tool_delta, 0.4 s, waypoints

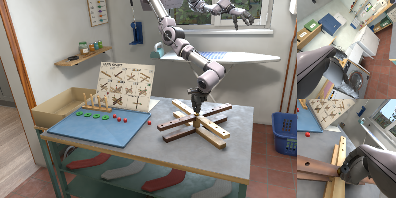R 209 567 1102, 0 100 3, -12 -2 99, 22, tips 14 27 124, 22 65 125, 5 64 126, -12 43 56, -28 40 51. L 617 255 1662, 36 91 -23, -38 36 85, 96, tips 15 12 123, 26 -105 124, 5 -106 125, -16 -106 122, -40 -102 103. Base. Camera 691, -3 41 91, 100 7 0

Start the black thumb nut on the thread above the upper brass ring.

R500500501500499534485t503527490i499486496m500486493r500500500l500499500 L500500500 B500500500
